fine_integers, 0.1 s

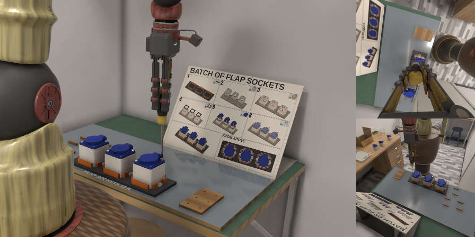R 554 122 253, 0 0 -100, -96 -30 0, 31. Camera -309 -507 559, 79 53 -31, 57 -82 5
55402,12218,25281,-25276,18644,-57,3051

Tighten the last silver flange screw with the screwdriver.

55447,12248,25010,-19711,24486,-67,2159
